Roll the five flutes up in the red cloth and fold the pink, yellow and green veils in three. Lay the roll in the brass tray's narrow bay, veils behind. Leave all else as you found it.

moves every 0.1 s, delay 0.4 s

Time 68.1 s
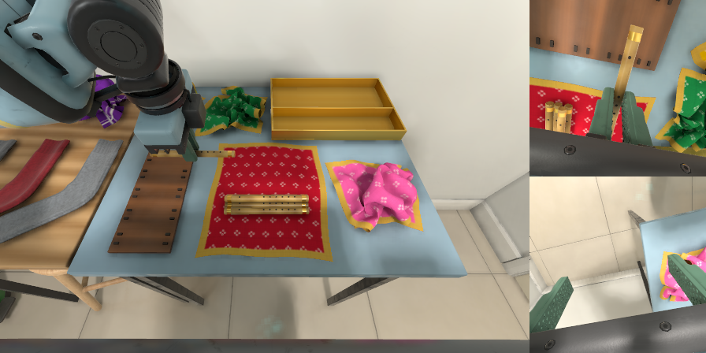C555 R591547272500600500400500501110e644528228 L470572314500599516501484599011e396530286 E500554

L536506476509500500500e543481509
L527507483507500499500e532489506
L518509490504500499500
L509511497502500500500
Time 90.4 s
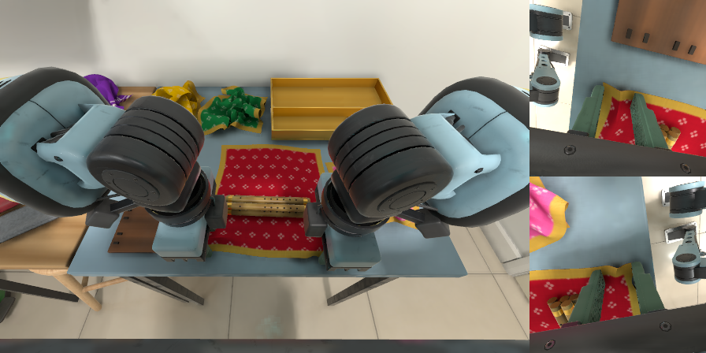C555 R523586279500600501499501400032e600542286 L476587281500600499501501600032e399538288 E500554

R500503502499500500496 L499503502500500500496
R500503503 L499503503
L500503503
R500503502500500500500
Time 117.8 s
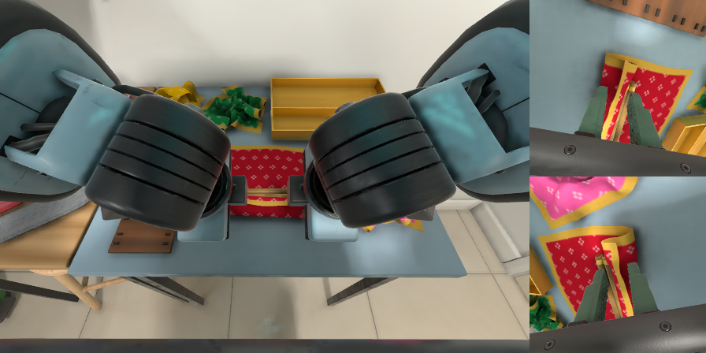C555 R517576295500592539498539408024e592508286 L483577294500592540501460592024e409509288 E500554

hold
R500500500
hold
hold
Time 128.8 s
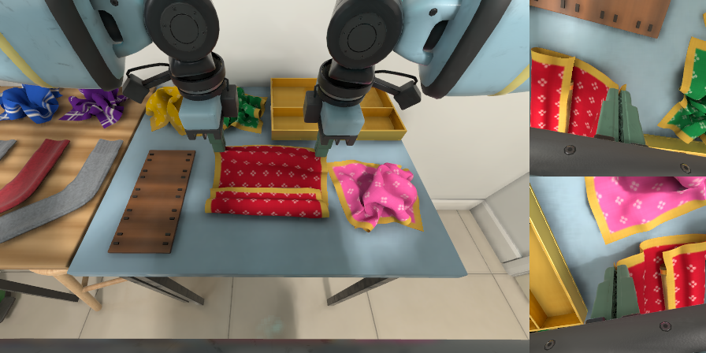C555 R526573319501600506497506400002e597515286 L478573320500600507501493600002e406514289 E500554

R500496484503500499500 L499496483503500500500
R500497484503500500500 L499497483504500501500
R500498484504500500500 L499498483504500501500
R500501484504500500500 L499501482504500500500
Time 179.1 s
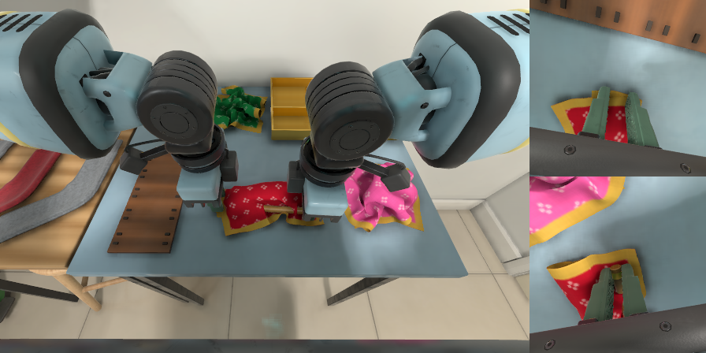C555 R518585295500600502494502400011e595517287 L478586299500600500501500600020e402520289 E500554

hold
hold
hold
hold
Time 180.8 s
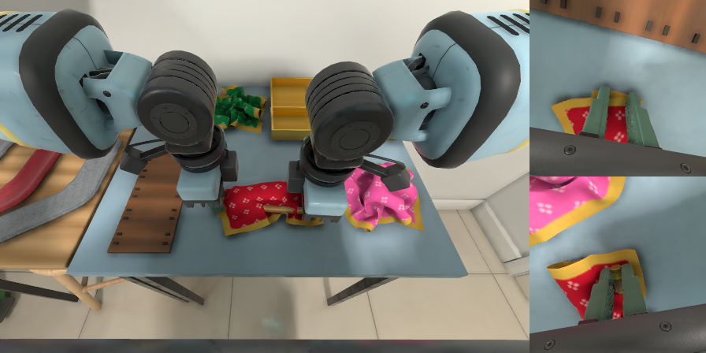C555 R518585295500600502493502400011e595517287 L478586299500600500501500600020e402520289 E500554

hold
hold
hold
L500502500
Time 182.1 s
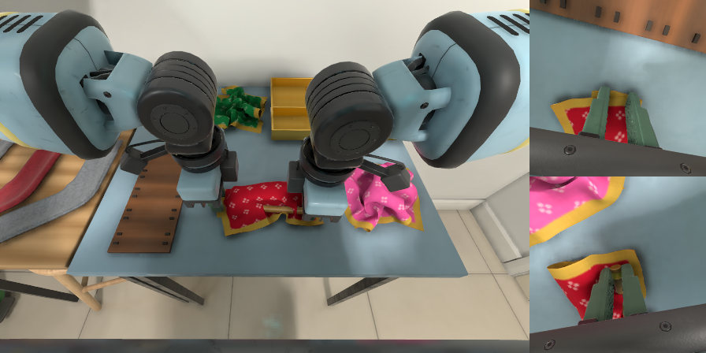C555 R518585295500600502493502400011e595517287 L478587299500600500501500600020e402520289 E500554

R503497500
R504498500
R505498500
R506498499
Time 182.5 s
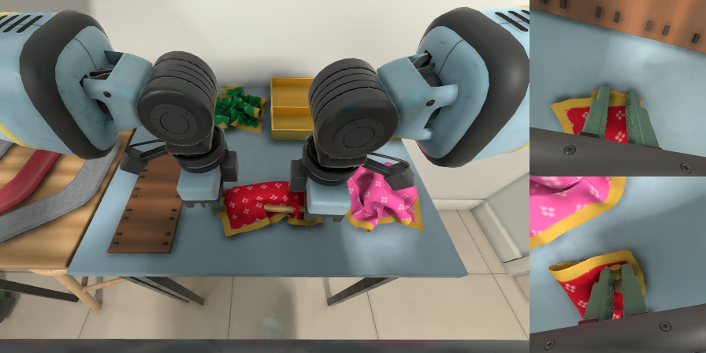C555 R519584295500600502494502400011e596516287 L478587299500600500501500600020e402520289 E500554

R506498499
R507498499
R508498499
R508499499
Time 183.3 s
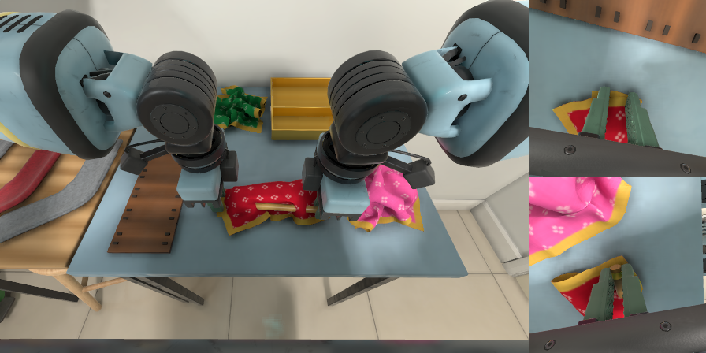C555 R524582294500600502494502400011e600516284 L478587299500600500501500600020e402520289 E500554

R506499500
R505499500
R504499499
Re502496498
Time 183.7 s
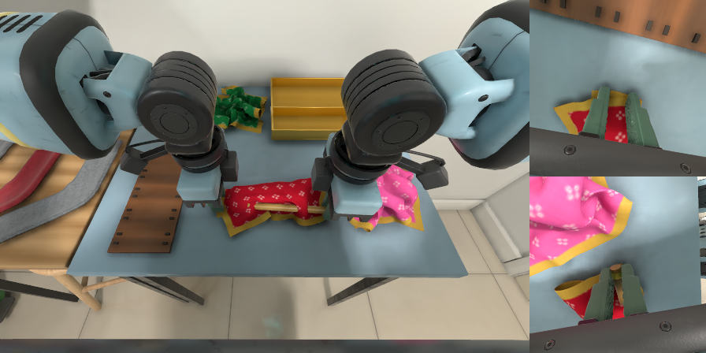C555 R527581293500600502494502400011e603516283 L478587299500600500501500600020e402520289 E500554

R501500500
hold
hold
L500504500
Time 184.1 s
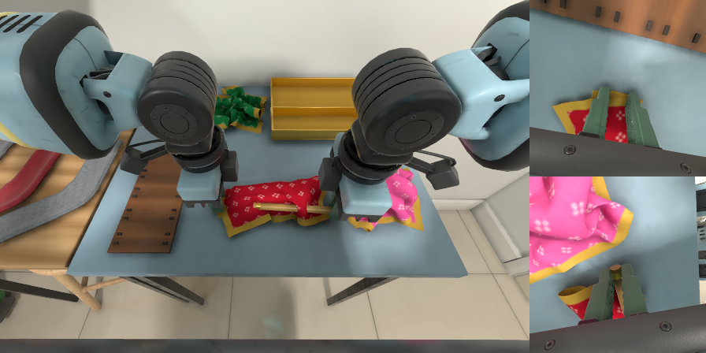C555 R529581293500600502494502400011e606516281 L478587299500600500501500600020e402520289 E500554

L500503500
hold
hold
R501500499500501500500
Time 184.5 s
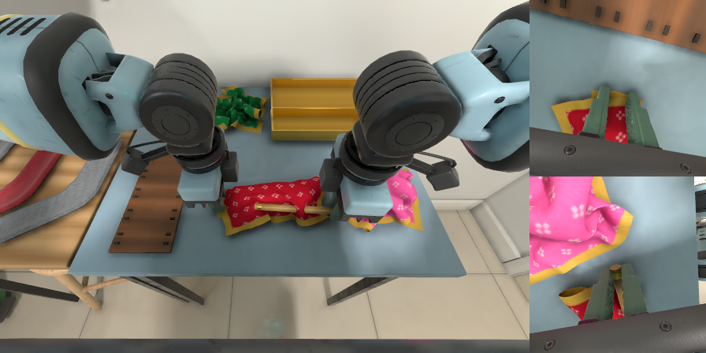C555 R529581293500600502494502400011e606515281 L478587299500600500501500600020e403520289 E500554

R503499498500503500500
R505498497500504500500
R505498497499504500500
R506498496499505500500
R507498495499506500500
R507498495499506500500
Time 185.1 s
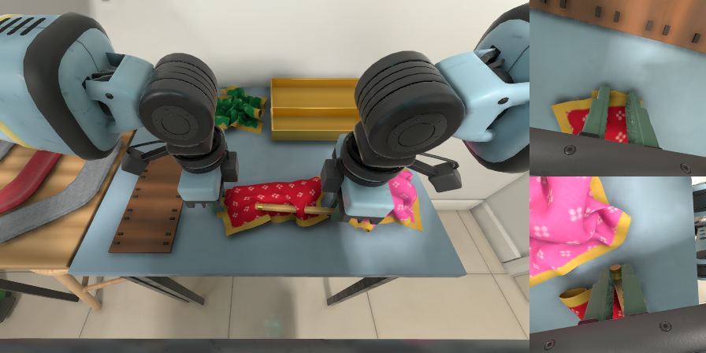C555 R530581293500600502492502400011e606515281 L478587299500600500501500600020e403520289 E500554

R507498495499505500500
R508498495500505500500
R508498495500505500500
R508498495500504500500
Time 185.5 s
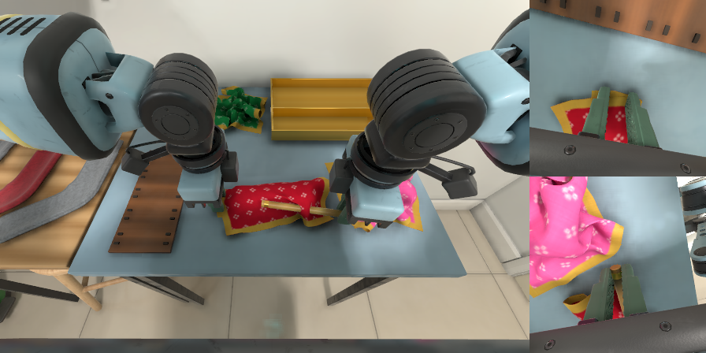C555 R533580291500600501484501401011e609515279 L478587299500600500501500600020e403520289 E500554

R508498495499504500500
R508499496499503500500
R508499496500502500500
R509499496500502500500
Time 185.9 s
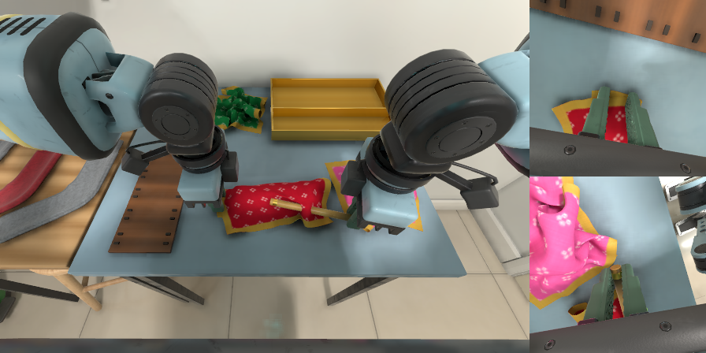C555 R536579289500600500477501403011e612515276 L478587299500600500501500600020e403520289 E500554

R509499496500503500500
R509499495
R510499495500502500500
R510499495500502500500
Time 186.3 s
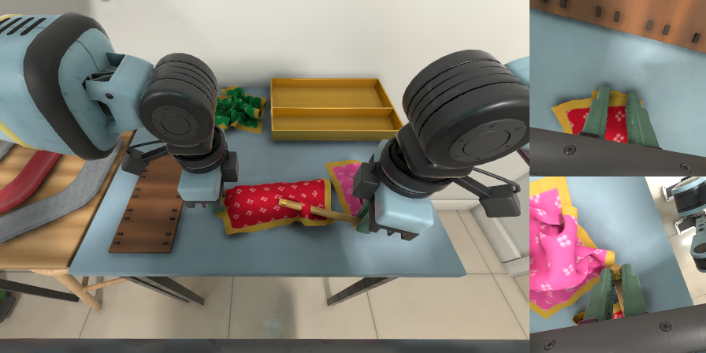C555 R540579286500600500472500404011e617515273 L478587299500600500501500600020e403520289 E500554

R510499496500502500500e509497490
R510499496500502500500
R510499496500502500500
R509499496
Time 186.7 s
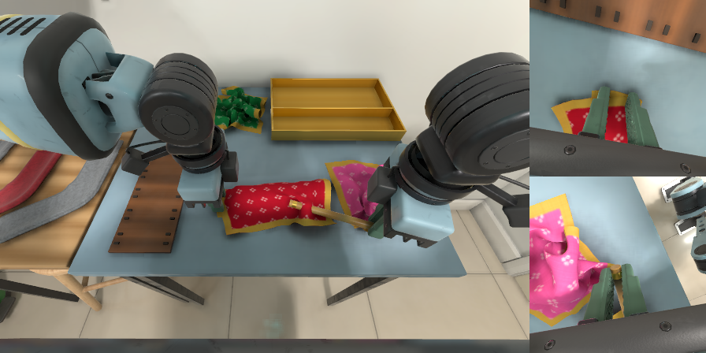C555 R544578284500600500469500405011e621516269 L478587299500600500501500600020e403520289 E500554

R509499496500501500500
R508499496500502500500
R508500497
R507500497
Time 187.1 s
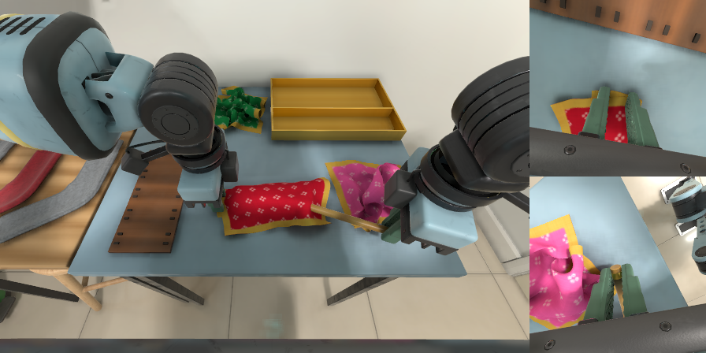C555 R548578282500600500466500406011e624515266 L478587299500600500501500600020e403520289 E500554

R506500497
R505499498
R505500499500501499500
hold
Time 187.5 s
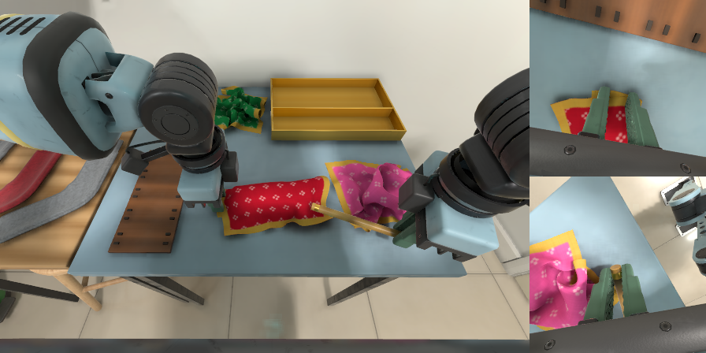C555 R551577281500600500464500407011e627516262 L478587299500600500501500600020e403520289 E500554

hold
hold
R500497501500499501500 L500500499
R499494501 L500496499
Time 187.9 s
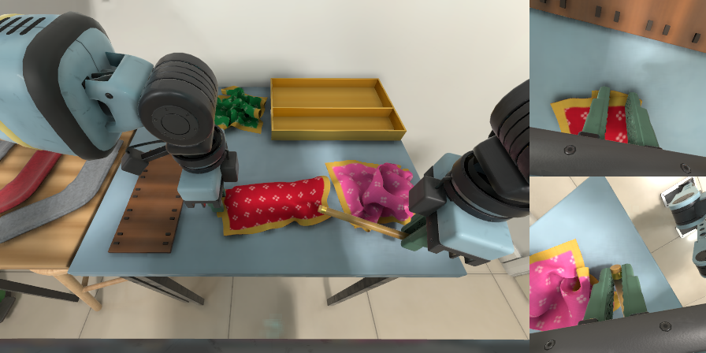C555 R554577280500600500463501407011e629517259 L478587299500600500501500600020e402520289 E500554

R499492502499498500500 L500491500
R499492502 L499487500
R498492502500497500500 L499486500
R498492503500497500500 L499486499
R497493504500496500500 L498486500
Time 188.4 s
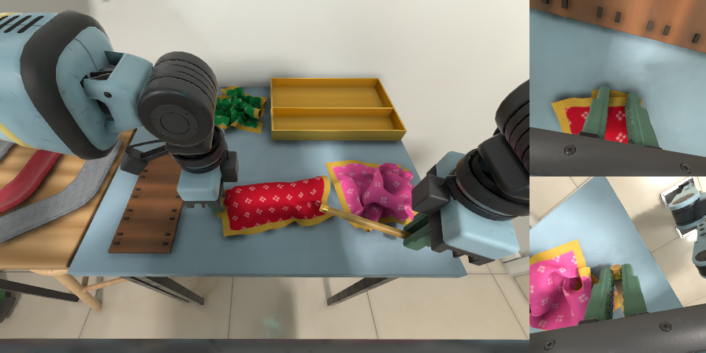C555 R554576280500600500464500407011e629517259 L478586298500600500501500600020e402520289 E500554

R494494505500496500500 L495487500
R487495508500495500500 L486487500
R479496511500494500500e481490519 L476486499e478492487
R470497513500494500500e473488525 L465486499e469493481
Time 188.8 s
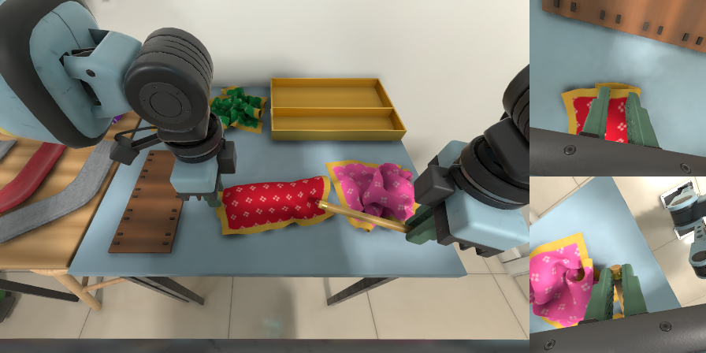C555 R553572281500600500468500405011e628515260 L478581298500600500501500600020e402517288 E500554

R463496514500493500500 L458486499e463497475
R459497515500493500500 L455488499e462501472
R458498515500493501500 L455490499e465503471
R459498514500494501500 L460493499e469506473
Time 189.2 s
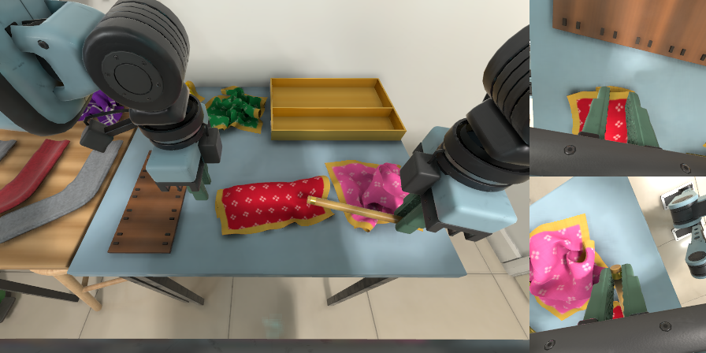C555 R548570284500600499475499403011e623512265 L472575298500600500501500600020e396514284 E500554

R460499513501495500500 L466496498e475506476
R461501512501496500500 L470499498e479505478
R461501511500497501500 L473500498e483504480
R460501510500497501500 L475500498
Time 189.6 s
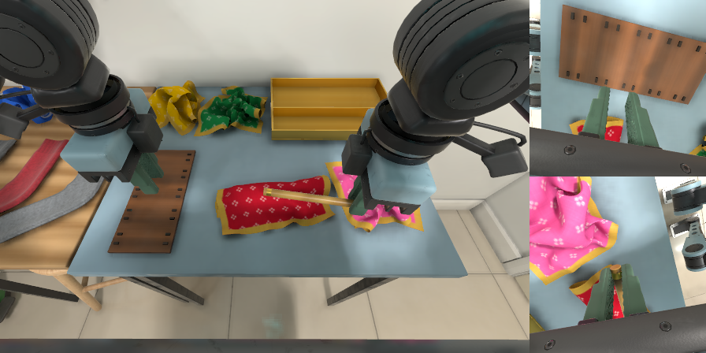C555 R531569290500600499485499401011e608508278 L454569298500600500501500600020e380514273 E500554

R458502510500497500500 L475500498
R457502510501497500500 L476500499
R458502509501497501500e460500507 L477501499
R460503509 L479500499
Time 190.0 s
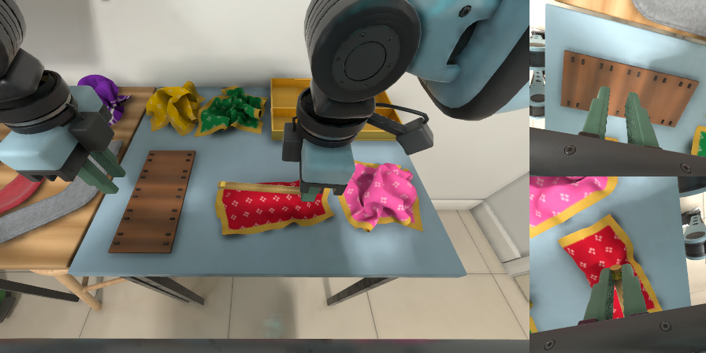C555 R513569296500600499492499400011e591507286 L440568297500600500501500600020e371517263 E500554

R462503508500498500500 L481500498
R464504507500498500500 L483500498
R467504506 L485500499500500500512
R473504505501499501500e473503499 L488500500
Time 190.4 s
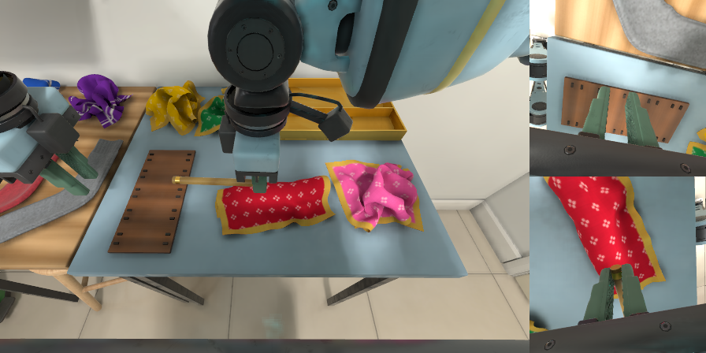C555 R495569299500600499496499400011e572508291 L430568297500600499501501600020e365519255 E500554

R477505504e476501498 L491500500
R481508503 L493500500
R483511502500500500500 L495500500
R485514502 L495501500
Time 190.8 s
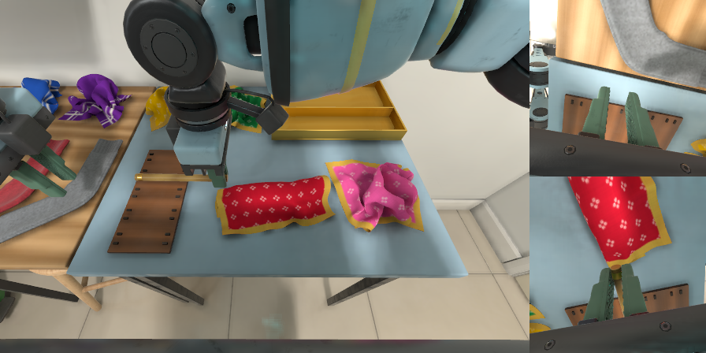C555 R479571302500600499498499400011e556511292 L422568296500600500501500600020e361522249 E500554

R486515502 L496500500
R490514501 L497500500
R493511501
R497506500 L499500500
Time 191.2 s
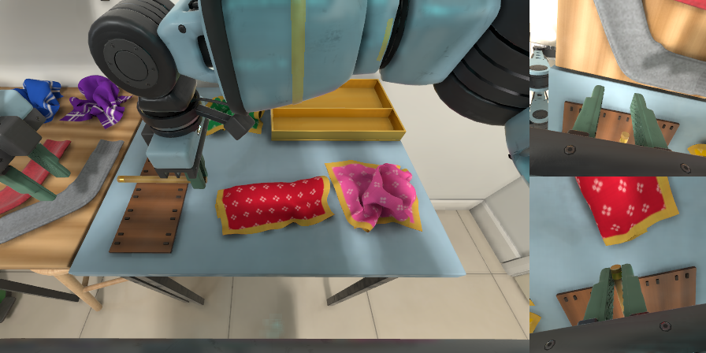C555 R470575304500600499499499400011e547513292 L419569296500600500501500600032e360523247 E500554

hold
hold
hold
R500500500
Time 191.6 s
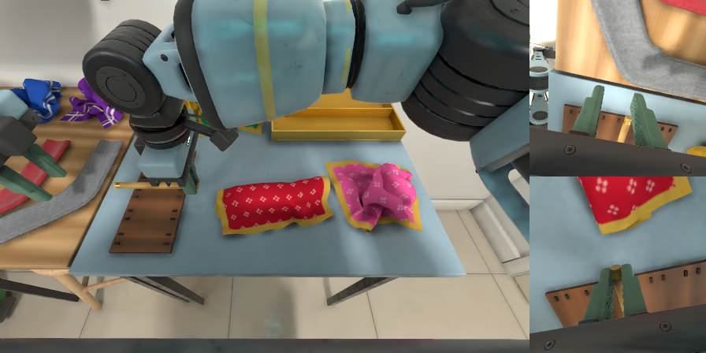C555 R466581305500600500499500400011e542517292 L417569296500600500501500600032e360523246 E500554

R500501500
R500503500
R500504500
R500504500
R500503500
R500504500
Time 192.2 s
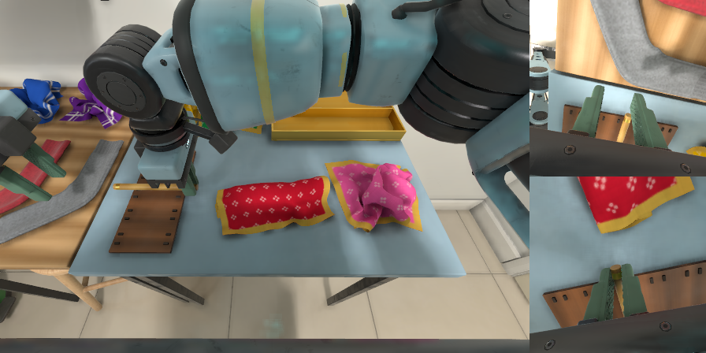C555 R466581305500600500499500400011e542518292 L417569296500600500501500600032e360523246 E500554

R501504500
R501504500
R500503500
hold
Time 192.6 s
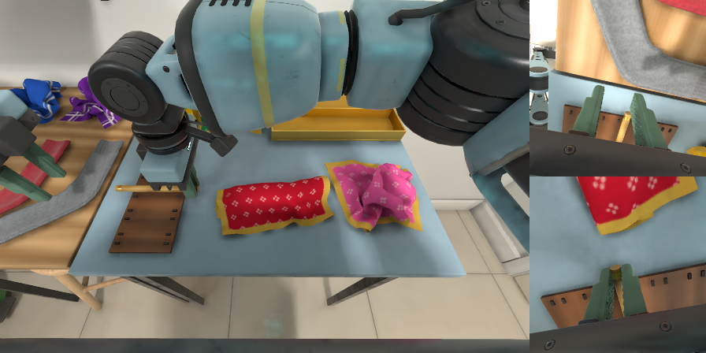C555 R466583305500600500499500400011e542519292 L417569296500600500501500600032e360523246 E500554

R500500500
hold
hold
hold
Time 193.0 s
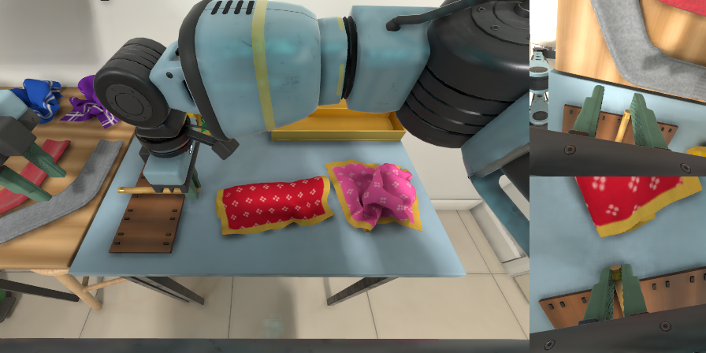C555 R466584305500600500499500400011e542519292 L417569296500600500501500600032e360523246 E500554

hold
hold
R500500500500500500511
hold
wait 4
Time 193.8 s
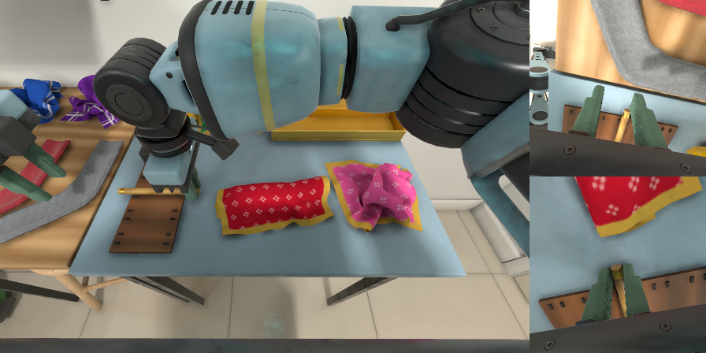C555 R466584305500600500499500400021e542520292 L417569296500600500501500600032e360523246 E500554

R500495500 L500499500
R500490500
R501487500 L500498500
R502486500 L500498500
R503485500 L501499500
R506486500 L504500500
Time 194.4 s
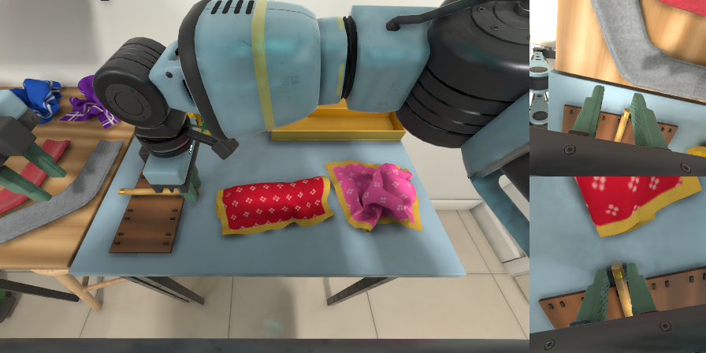C555 R466584305500600500499500400022e542519292 L417569296500600500501500600032e360523246 E500554

R516488499 L511500498
R527488497 L519500497
R537488496e538488502 L529501496
R542489495e542489501 L535502495
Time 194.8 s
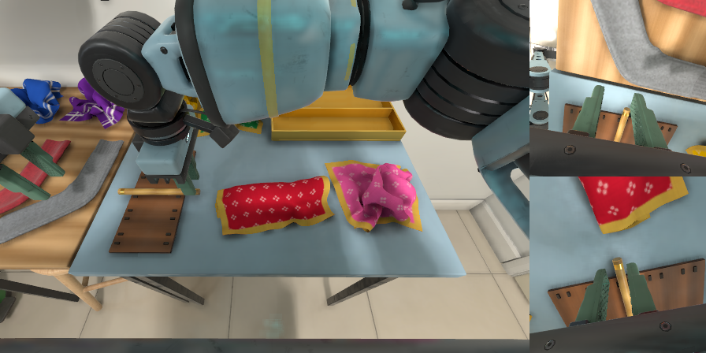C555 R466578305500600500499500400022e543516292 L417568296500600500501500600032e360523246 E500554

R545491495e544491499 L538502494
R544493494e544494497 L539502494
R541496493e540495495 L539503494
R536499493 L538503495
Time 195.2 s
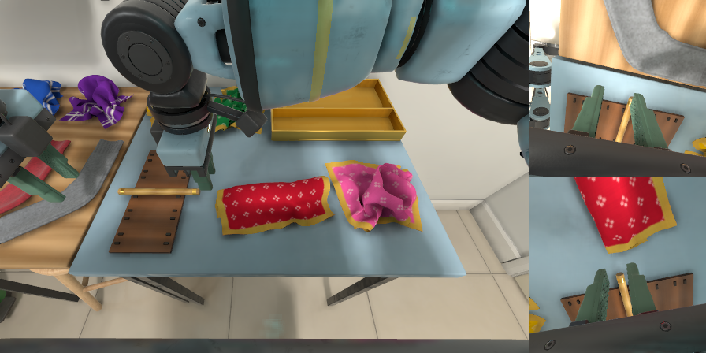C555 R479571303500600500499500400022e560511293 L427568295500600500501500600032e364520254 E500554

R533501493 L540503496e527490529
R532502493500500500507 L542504496e532489530
R532504492 L544505495e534493530
R530505492 L544507495e538495529
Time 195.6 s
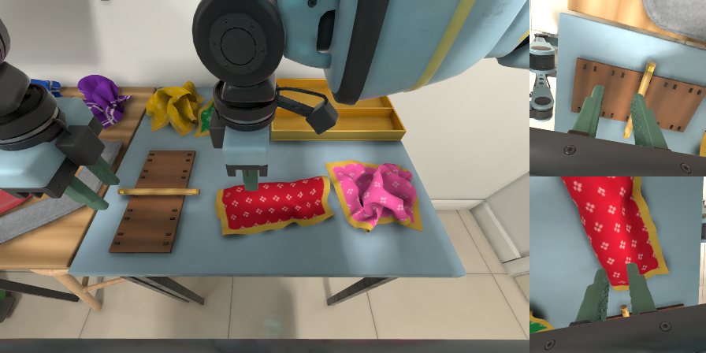C555 R496569301499600500499500400022e573509291 L442569292500600500501500600032e371518263 E500554

R527505493 L542507496
R524504493500500499507 L539505496500500500504
R519505494 L532504497
R514504495 L524504498
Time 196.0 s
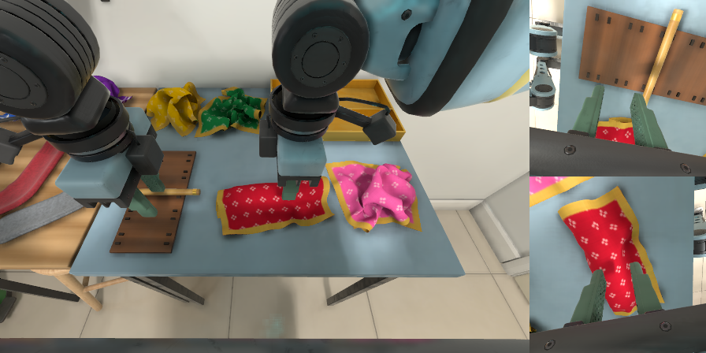C555 R510570298499600500499500400029e588510288 L460571290500600500501500600032e384514276 E500554

R508503497 L513503499
R502501499
hold
hold
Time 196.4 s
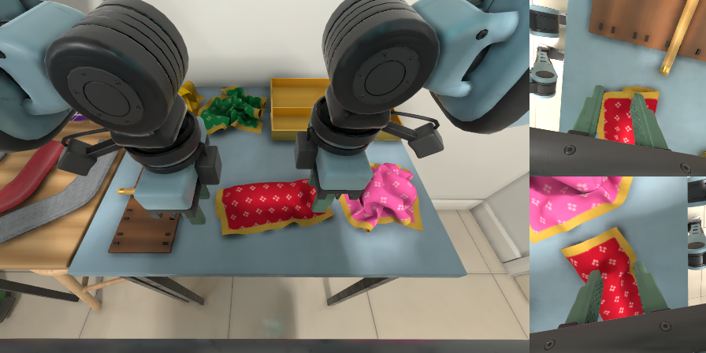C555 R520572295500600500499500400036e598511284 L476573288499600500501500600032e400513286 E500554

hold
hold
R503506502500494500500 L504506499500498500500
R505512503500488500500 L508513498500496500500
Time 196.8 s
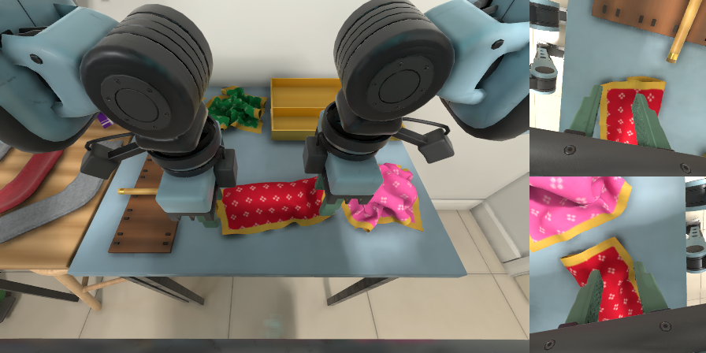C555 R522572294500600500499500400036e600512284 L480574288500600500501500600036e403513287 E500554

R507517504500485500500 L512517498500494500500e513504507
R507518504500484501495e503507501 L512517498500494500495e512505506
R505516503500488501500e505508499 L508516498499495500500e508507505
R503512501500493500500 L505513499e504505503
R502510500500496500500 L502510500500499500500e503505502
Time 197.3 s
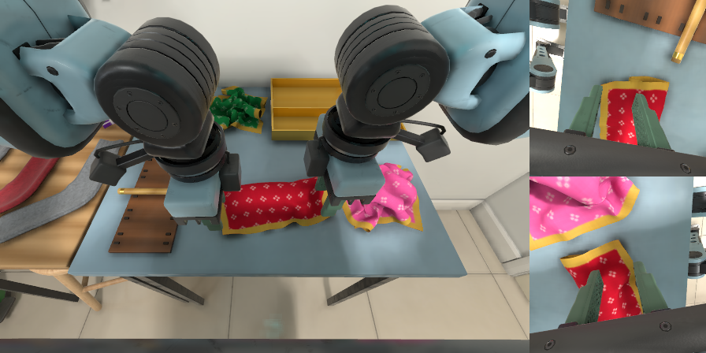C555 R523575295500600500508500400036e601514284 L481576288500600500498500600036e405514288 E500554

R500508500 L501507500
R500507500 L500507500
R500505500 L500505501
R500504500 L500504500
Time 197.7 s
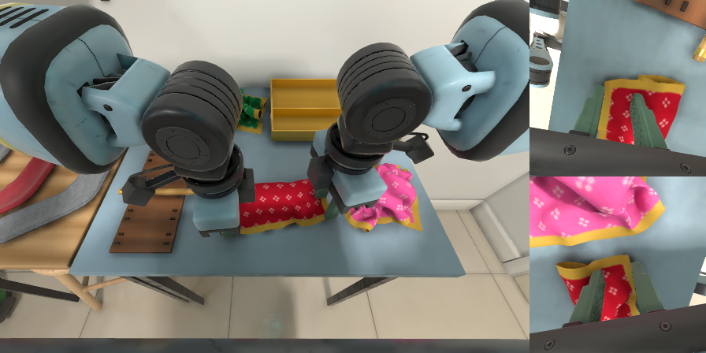C555 R526583296500600500526500404031e602519284 L485585287500600499491501600031e409518291 E500554

L500502500
L500501500
hold
hold
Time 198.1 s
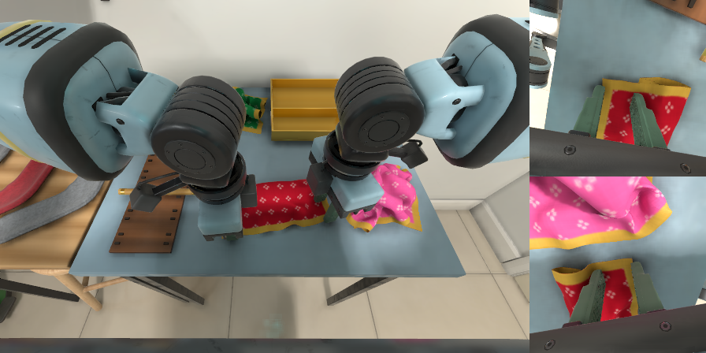C555 R526585296500600500527500404031e603520284 L485587287500600499491501600031e409519291 E500554

R500501500
R500502500 L500502500
R500503500 L500503500
R500503500 L500503500
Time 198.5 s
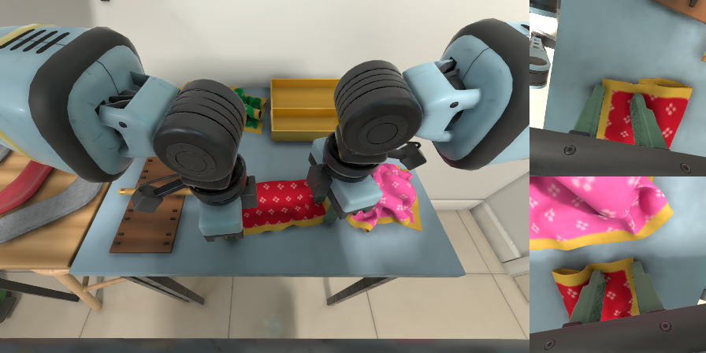C555 R526586296500600500527500404031e602520284 L485587287500600499491501600031e409519291 E500554

R500503500
hold
hold
hold
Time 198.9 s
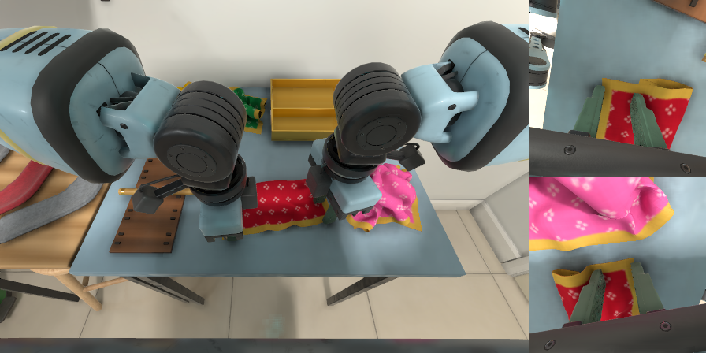C555 R526586296500600500527500404031e602520284 L485588287500600500491500600031e409520291 E500554

hold
hold
hold
hold
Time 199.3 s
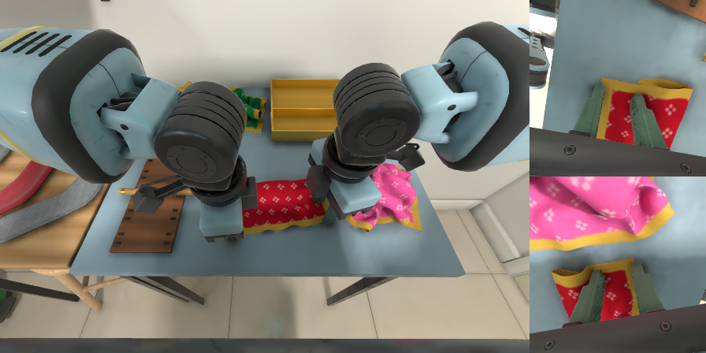C555 R526586297500600500527500404031e602520284 L485588287500600500491500600031e410520291 E500554

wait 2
L500503500
R500503500499500500493 L500503500500500500493
R500503501 L500503501501500500500
R500503502500500500490 L499503502500500500492
R499503504 L499502504
R499503504 L499503504
R499503503 L499503504
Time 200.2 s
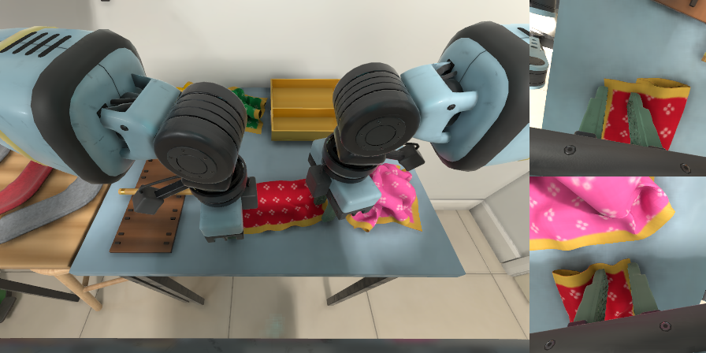C555 R526586297500600500527500404024e602520284 L485588287499600501491499600024e410519291 E500554

R500503502
hold
hold
hold
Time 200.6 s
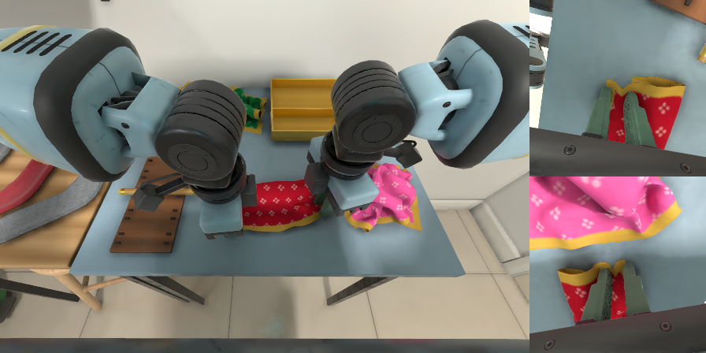C555 R525586298500600500527501404015e602520285 L485588289499600501491499600016e409520291 E500554

R500503500499500500493 L500503501500500500492
R500502502499500500493 L500502503500500500492
R499502504500500500493 L500502504500500500493
hold
L499502501500500499495
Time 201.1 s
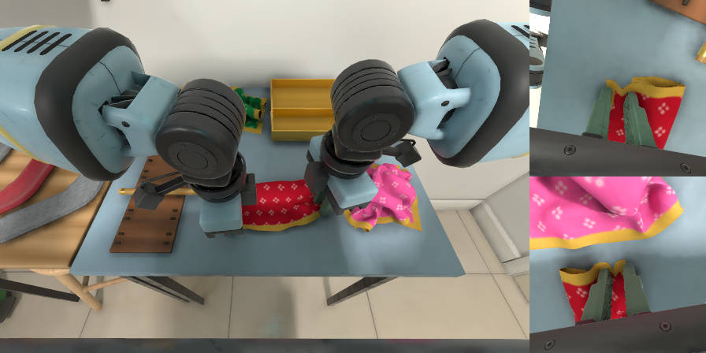C555 R525586298500600500527500404015e602521285 L485588289499600501491499600016e409520291 E500554

hold
R500502500499500500490 L500502501499500500500
hold
hold
